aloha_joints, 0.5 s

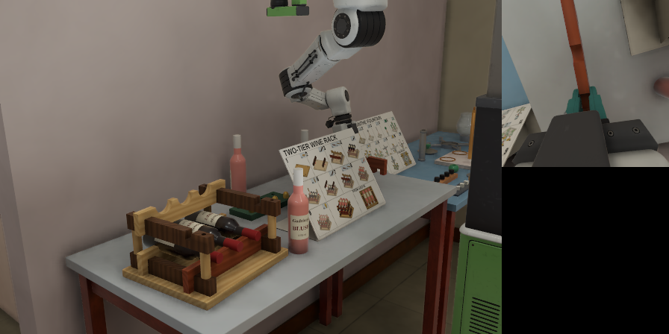R joints 16 61 93 59 -83 -78 111, 602 -433 113, -29 2 -96, 11 99 -1, 18. Torso joints 601. Base. Camera -404 1245 619, 65 -71 -27, -74 -67 -3
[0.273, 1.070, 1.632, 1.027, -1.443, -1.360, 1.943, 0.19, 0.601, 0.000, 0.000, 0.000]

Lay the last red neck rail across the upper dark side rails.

[-0.001, 1.181, 1.607, 1.482, -1.485, -1.474, 1.494, 0.00, 0.601, 0.000, 0.000, 0.000]
